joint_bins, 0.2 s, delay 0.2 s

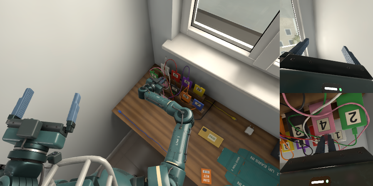R joints 76 30 -100 71 21 -82 109, 656 -329 171, 57 -67 -48, 76 65 1, 11. L joints 148 17 -63 98 -110 99 -122, 320 0 803, 97 -20 -11, 22 95 21, 110. Torso joints 489. Base. Camera 120 -249 1142, 43 8 -90, -13 -98 -15

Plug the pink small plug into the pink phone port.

126 127 129 124 129 131 127 0 128 128 128 128 128 128 128 255 128 128 128 128
